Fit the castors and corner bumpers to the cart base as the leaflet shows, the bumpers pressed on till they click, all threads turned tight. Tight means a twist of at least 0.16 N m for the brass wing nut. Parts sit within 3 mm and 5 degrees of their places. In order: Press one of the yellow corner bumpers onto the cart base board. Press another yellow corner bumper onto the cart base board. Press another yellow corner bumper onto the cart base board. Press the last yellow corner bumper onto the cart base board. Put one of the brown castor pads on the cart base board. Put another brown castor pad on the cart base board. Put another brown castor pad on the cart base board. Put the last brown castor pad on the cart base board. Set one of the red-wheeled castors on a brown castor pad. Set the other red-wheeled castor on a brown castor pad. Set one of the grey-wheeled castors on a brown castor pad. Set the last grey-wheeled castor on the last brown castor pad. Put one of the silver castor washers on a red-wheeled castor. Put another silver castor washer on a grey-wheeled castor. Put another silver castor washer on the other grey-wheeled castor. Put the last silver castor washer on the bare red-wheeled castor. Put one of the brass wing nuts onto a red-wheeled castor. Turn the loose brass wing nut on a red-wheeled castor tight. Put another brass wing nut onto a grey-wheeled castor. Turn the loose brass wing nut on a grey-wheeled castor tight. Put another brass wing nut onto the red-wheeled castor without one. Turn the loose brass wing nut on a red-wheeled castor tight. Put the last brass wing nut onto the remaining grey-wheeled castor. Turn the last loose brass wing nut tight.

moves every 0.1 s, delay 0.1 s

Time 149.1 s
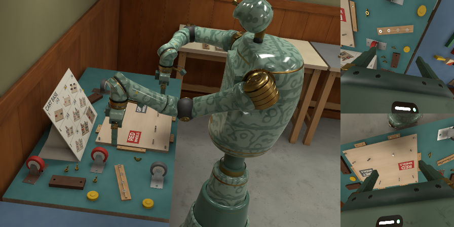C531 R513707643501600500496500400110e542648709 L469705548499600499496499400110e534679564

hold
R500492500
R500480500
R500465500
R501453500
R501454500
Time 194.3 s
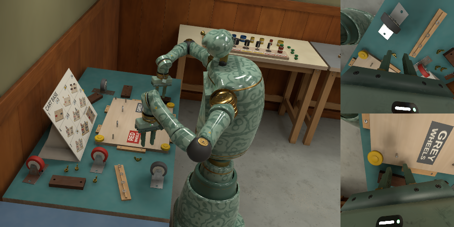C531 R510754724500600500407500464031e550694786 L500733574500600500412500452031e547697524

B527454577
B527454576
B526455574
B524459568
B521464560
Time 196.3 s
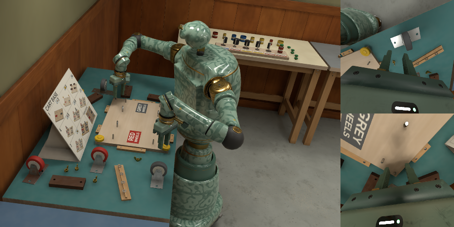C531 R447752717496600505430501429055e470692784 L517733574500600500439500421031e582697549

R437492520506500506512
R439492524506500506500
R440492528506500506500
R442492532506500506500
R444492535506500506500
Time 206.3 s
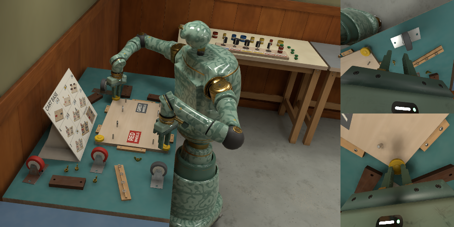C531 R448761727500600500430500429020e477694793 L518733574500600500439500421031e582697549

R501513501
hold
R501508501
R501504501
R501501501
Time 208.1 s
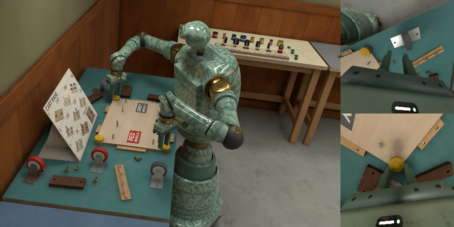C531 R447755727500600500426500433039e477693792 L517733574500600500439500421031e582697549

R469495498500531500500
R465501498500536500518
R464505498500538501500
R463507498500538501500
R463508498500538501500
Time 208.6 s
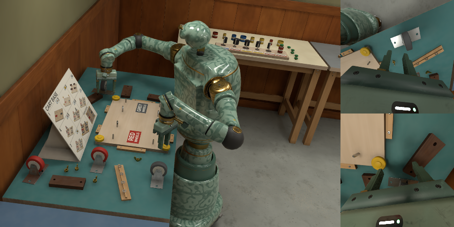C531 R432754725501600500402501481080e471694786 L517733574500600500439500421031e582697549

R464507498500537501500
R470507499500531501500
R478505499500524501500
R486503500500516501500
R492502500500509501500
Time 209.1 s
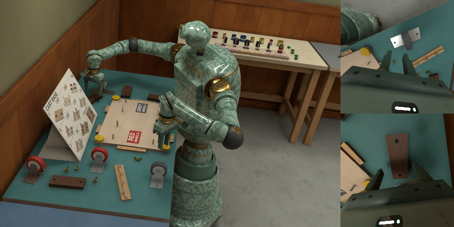C531 R414758724501600500409501542080e465698775 L517733574500600500439500421031e582697549

hold
R499500500
hold
hold
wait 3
R502511498500501500500
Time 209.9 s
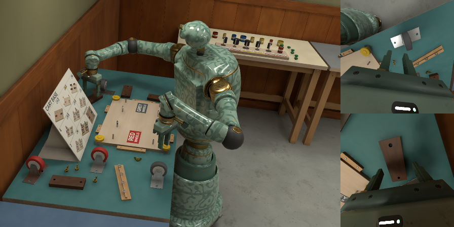C531 R413758724500600500411500546080e465698775 L517733574500600500439500421031e582697549

R503523496
R503525497
R501518499
R501509500
R501503500
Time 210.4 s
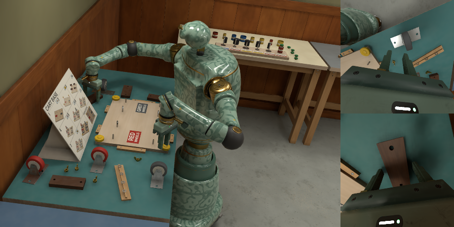C531 R413768722500600500412500547080e465703773 L517733574500600500439500421031e582697549

hold
hold
R500499500501500500460
R500499500501500500460
R500499500500500500460
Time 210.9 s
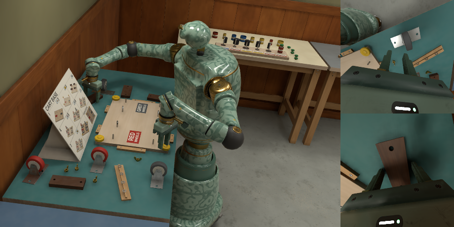C531 R413768722500600500412500547059e465703773 L517733574500600500439500421031e582697549

R501500500500500500490
R501498500500500500490
R503489499500500500490
R506478498500499500500
R518472494500495500500
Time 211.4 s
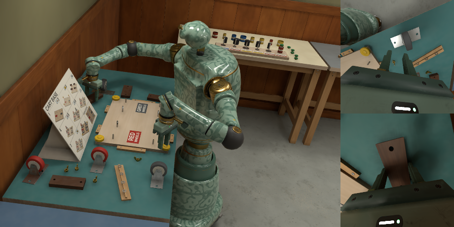C531 R415764722500600500412500547055e465701774 L517733574500600500439500421031e582697549

R532472489499492500500
R544476483499489499500
R551480480500487499500
R554483480500486499500
R555484480500486499500
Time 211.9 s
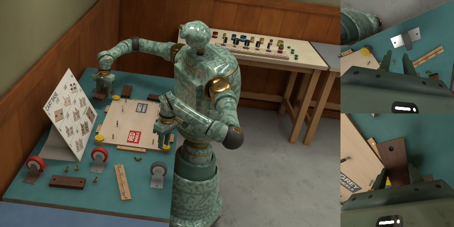C531 R437752714499600500404499528055e468696781 L517733574500600500439500421031e582697549

R555486480500486499500
R553489480500487499500
R542497484499490499500
R529505489499493499500
R516509495500496499500
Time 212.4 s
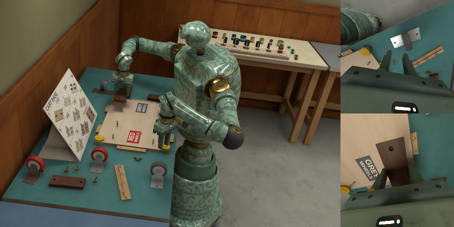C531 R460749707499600500400499509055e467695780 L517733574500600500439500421031e582697549

R507508498
R502504499
hold
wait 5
R502501501500499500500
R503504501
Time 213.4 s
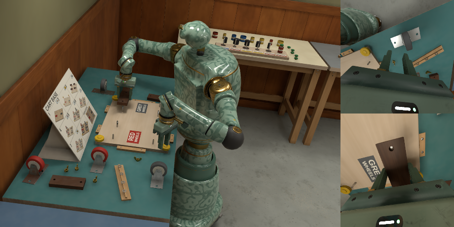C531 R462751706500600500400500507055e467697779 L517733574500600500439500421031e582697549

R503508501
R501512501
R501520500
R501525500
R501517500
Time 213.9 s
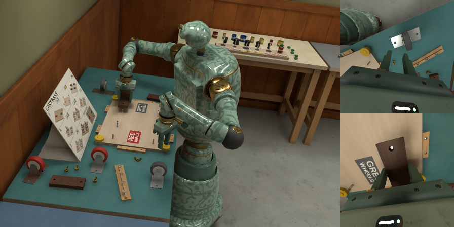C531 R463757707500600501400500506055e467700779 L517733574500600500439500421031e582697549

R501506501
hold
hold
R501498500
R500493500
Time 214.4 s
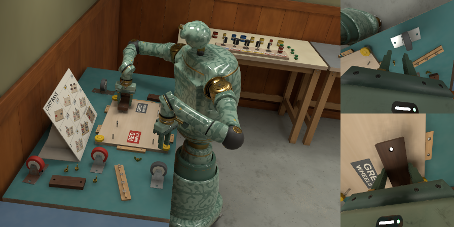C531 R463761707500600500400500506055e467701779 L517733574500600500439500421031e582697549

R500489500
R500486500
R501488500
hold
R500494500
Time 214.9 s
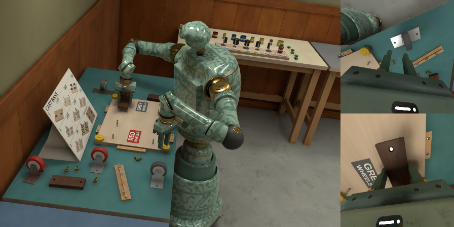C531 R463759707500600501400500506055e467700779 L517733574500600500439500421031e582697549

hold
hold
hold
hold
hold
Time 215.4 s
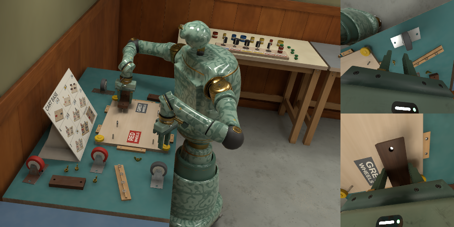C531 R463757707500600500400500506055e467700779 L517733574500600500439500421031e582697549

hold
R501499500502500500500
R500501500504500500500
R500509501504500499500
R501517501
R501513501
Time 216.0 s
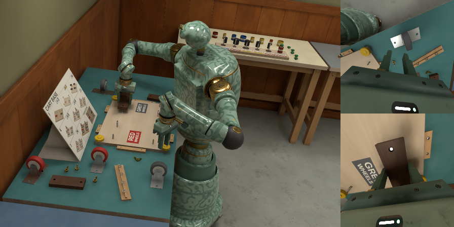C531 R463760707501600505400501506055e466700777 L517733574500600500439500421031e582697549

hold
hold
hold
R501504500
R501507500
R501506500
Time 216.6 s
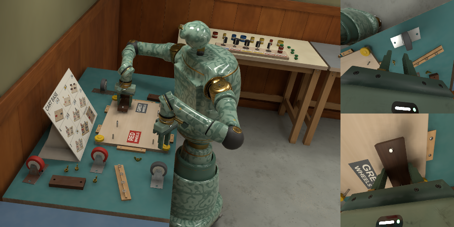C531 R463763707500600505400500506055e466702776 L517733574500600500439500421031e582697549

R501504501499500500513
hold
R500500500
hold
hold
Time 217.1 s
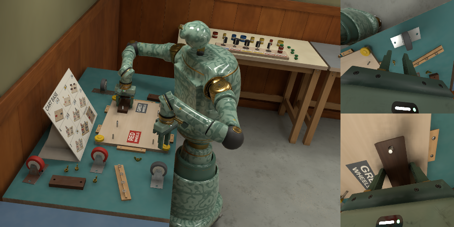C531 R463764707501600505400500506068e466703776 L517733574500600500439500421031e582697549

hold
hold
R501488500
R500477500
R500474500
R500477500
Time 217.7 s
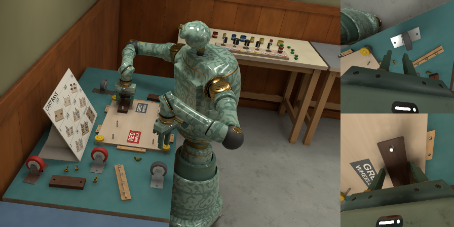C531 R463760707500600505400500506068e466700777 L517733574500600500439500421031e582697549

R500485500
hold
hold
hold
hold
B500501499
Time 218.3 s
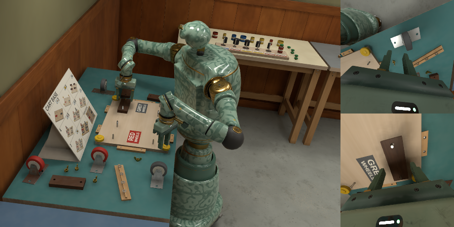C531 R463754707501600505400500506068e466697777 L517733574500600500439500421031e582697549

B499504493
B498511481
B497520467
B496528454
B495535443
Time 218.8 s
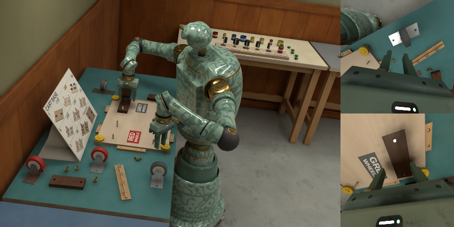C531 R467754709501600505401500513068e473697779 L512733573500600500434500425031e577697545

B495540435
B495544428
B494546425
B494547424
B494546425
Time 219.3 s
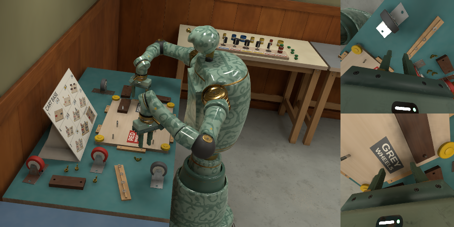C531 R486754715502600504407500538068e507697781 L495733572500600500417500444031e552697529

B495543430
B495539437
B496533446
B496526457
B497518469
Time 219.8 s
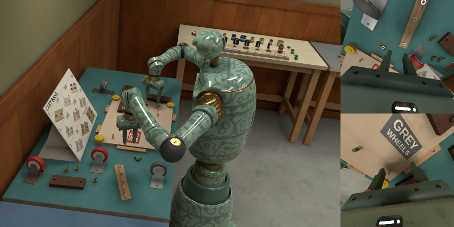C531 R504753717503600504419500558068e541697776 L479733575500600500406500465031e523697520

B498510483
hold
hold
hold
hold
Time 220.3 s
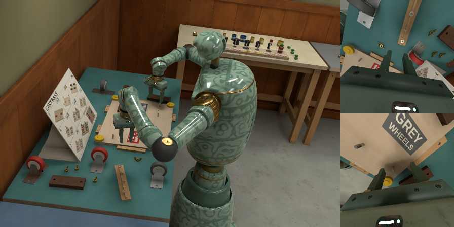C531 R507754717503600504421500562068e549697773 L476733577500600500405500469031e516697519

hold
R492501509500496500500
R482502519500492500504
R472503529499488500500
R464503536499485500505
R460503540499484501500
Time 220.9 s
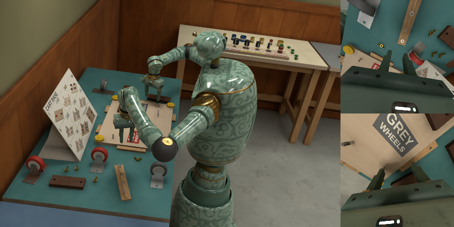C531 R498755725503600503414501551078e549696773 L476733577500600500405500469031e516697519

R459504541499483501503
R459504542499482501500
R459504542500483501500
R459504541500483501500
R462504538500484501500
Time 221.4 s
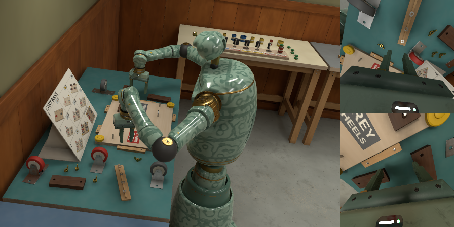C531 R475757746502600501402502522080e541694769 L476733577500600500405500469031e516697519

R470503531500487501500
R479502522500491501500
R487500513500494501500
R492500507500496501500
R496500503
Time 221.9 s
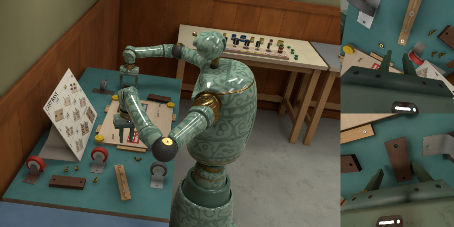C531 R462758758501600500400501504080e534695764 L476733577500600500405500469031e516697519

hold
hold
hold
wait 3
R499512500
R497523499
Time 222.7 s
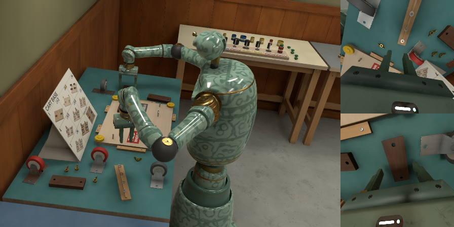C531 R461758759500600500400500502080e533696763 L476733577500600500405500469031e516697519

R498525499
R499518499
R501509500
hold
hold
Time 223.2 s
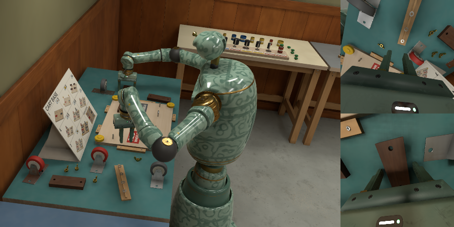C531 R460768758500600500400500503080e532700761 L476733577500600500405500469031e516697519

hold
R500499500500500500460
R500499500500500500460
R501499500500500500460
R501500500500500500490
R502493498500500501490
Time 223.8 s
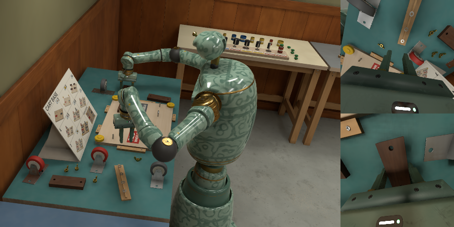C531 R460768758500600500400501503055e532700762 L476733577500600500405500469031e516697519

R503482496500500501490
R511474488
R522473474500501500500
R533477463
R540482455
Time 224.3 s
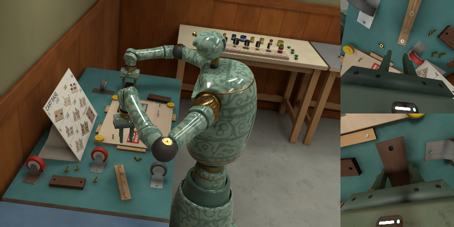C531 R465759753499600500400499503055e537695766 L476733577500600500405500469031e516697519

R543485451499501499500
R544487450
R545487450499501499500
R545488450
R544488450499501500500
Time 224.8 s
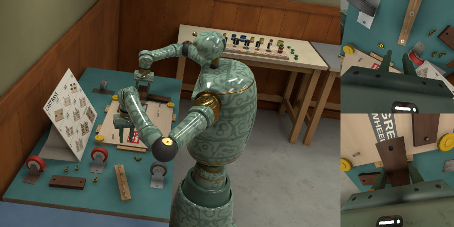C531 R488752729500600501400499504055e547692773 L476733577500600500405500469031e516697519

R544489450
R540494455499501499500
R532502464
R521508476499501499500
R510510488
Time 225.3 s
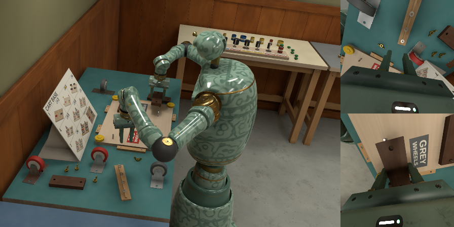C531 R510748707499600501400499506055e544693771 L476733577500600500405500469031e516697519

R504508496
hold
hold
hold
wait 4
R501502500
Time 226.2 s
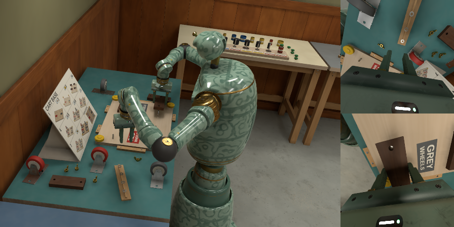C531 R513752704500600500400500507055e543696770 L476733577500600500405500469031e516697519

R501504500
R501507500
R501512500
R501520500
R500525500500499500500
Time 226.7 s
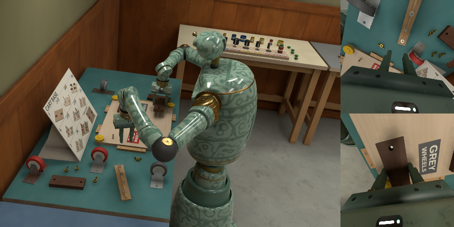C531 R513756704500600500400500507055e543697770 L476733577500600500405500469031e516697519

R500517500
hold
hold
hold
R501504500
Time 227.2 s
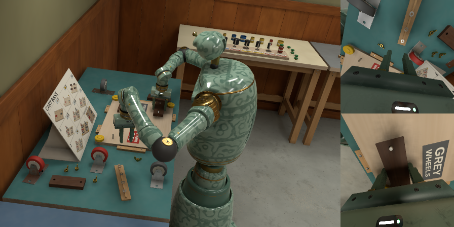C531 R513762704500600500400500506055e543701770 L476733577500600500405500469031e516697519

R501507500
R501506499
R501502499500500500513
hold
hold
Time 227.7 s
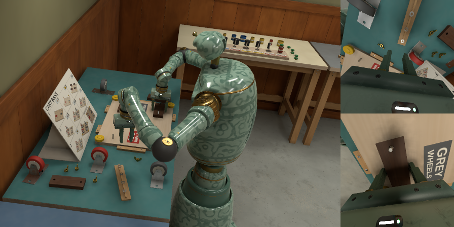C531 R513764704500600500400500506068e543702769 L476733577500600500405500469031e516697519

hold
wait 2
R500487501
R500474502500502500500
R500472507500509500500
R501477515500517500503
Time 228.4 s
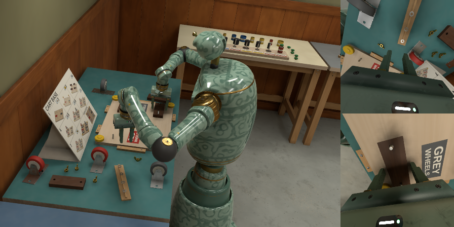C531 R513758704500600500400500509068e544698771 L476733577500600500405500469031e516697519

R502484524500526500500
R503490529500533500505
R504496532500537499500
R503499532500537500504
R503500533501537500500
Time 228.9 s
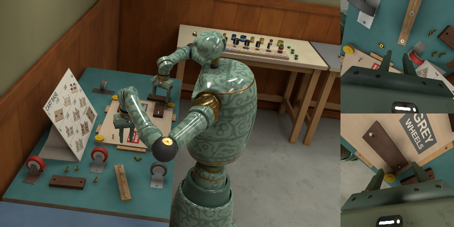C531 R514752716500600499416500554076e555696776 L476733577500600500405500469031e516697519

R503500532501536500500
R503501532500536500500
R503501532500536500500
R504503532501536500500
R503506531501535500500
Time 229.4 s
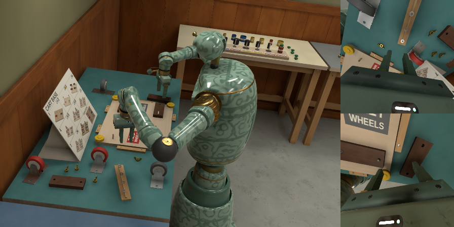C531 R514752733500600499468501595080e570695780 L476733577500600500405500469031e516697519

R503510526500529500500
R502511519500522500500
R501511511501513500500
R501510505501506500500
hold
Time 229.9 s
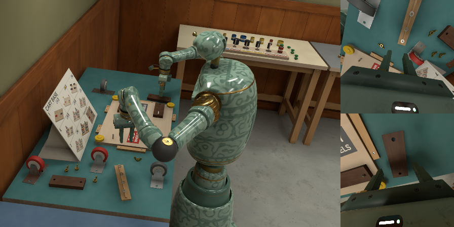C531 R515757745500600500515500599080e578695781 L476733577500600500405500469031e516697519

hold
hold
hold
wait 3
R499512499500501500494
R499524499500502500500
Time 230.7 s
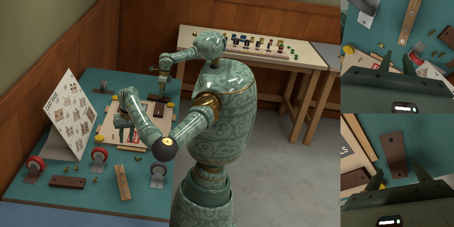C531 R515759745500600500517500599080e578696781 L476733577500600500405500469031e516697519

R499525499
R500518500
R501510500
hold
hold
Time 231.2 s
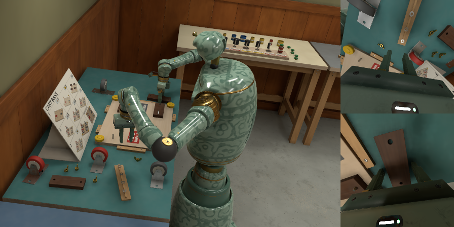C531 R515769745500600500518500598074e576699780 L476733577500600500405500469031e516697519

hold
R500499500500500500460
R500499500500500500460
R501500500500500500460
R501500500500500500490
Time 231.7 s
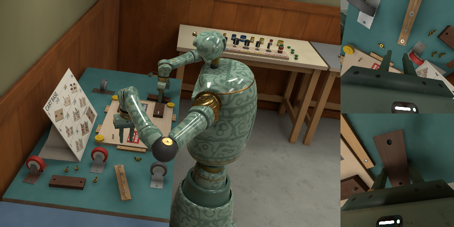C531 R515769745500600500518500598055e576699780 L476733577500600500405500469031e516697519

R501493499500500500490
R500480497499499500490
R499469490499496501500
R498465479500491500500
R496468465500484500500
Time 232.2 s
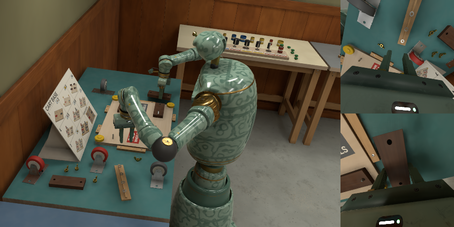C531 R515760742500600500514500599055e577697781 L476733577500600500405500469031e516697519

R494475451500478500500
R494484442500473500500
R495491437499472500500e445504485
R494494436499472500500
R494495436499471500500
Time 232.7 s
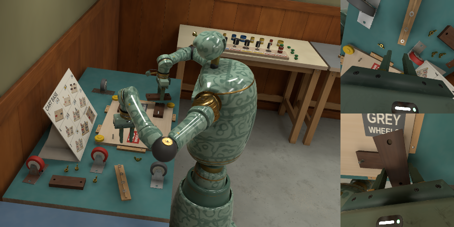C531 R513750711500600500466500594055e550699773 L476733577500600500405500469031e516697519

R495496436499471500500
R495497436499471500500
R495496436499471500500
R495496436499472500500
R495496436499471500500
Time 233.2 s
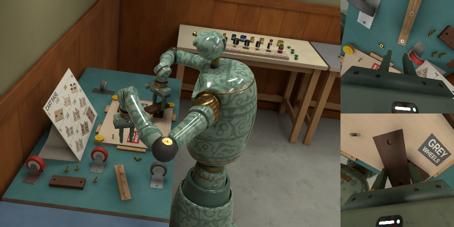C531 R511748682500600501426499567055e525699756 L476733577500600500405500469031e516697519

R494496436498471500500
R494496436498471500500
R495498438499472501500e476496441
R496502445499475501500
R496509459499482501500
